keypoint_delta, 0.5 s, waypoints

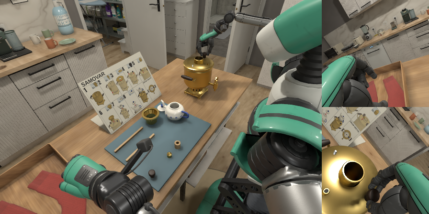R 228 456 995, 1 100 0, -95 1 31, 19, tips 14 29 124, 25 62 126, 6 64 125, -10 40 59, -21 40 53. L -217 419 240, -34 86 37, 83 46 -31, 32, tips 16 -14 124, 15 -79 126, 6 -44 74, -10 -40 66, -21 -39 60. Base. Camera 699, -4 65 76, 100 6 0

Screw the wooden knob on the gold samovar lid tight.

R500501500464500488530500512t503515496i499492497m501494497r500501499l500501499 L499500500504503499497499502t500500500i500500500m500500500r500500499l501500499 B500500500
